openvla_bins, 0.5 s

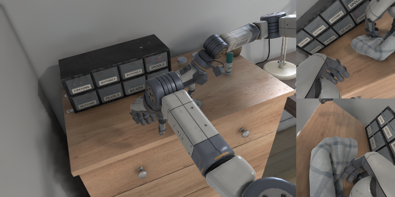R 113 8 838, 2 78 62, -100 8 -6, 29, tips 15 25 124, 21 69 125, 4 69 125, -13 69 122, -27 71 109. L 23 73 659, 13 77 62, 46 51 -73, 40, tips 15 -19 124, 21 -74 125, 4 -74 125, -12 -75 122, -27 -77 109. Camera 558, -12 -77 -62

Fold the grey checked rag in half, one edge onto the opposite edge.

124 128 127 128 128 128 92 128 128 128 128 128 128 128 128 128 128 128 128 128 128 128 128 128 128 128 128 128 107 128 128 128 128 128 128 128 128 128 128 128 128 128 128 128
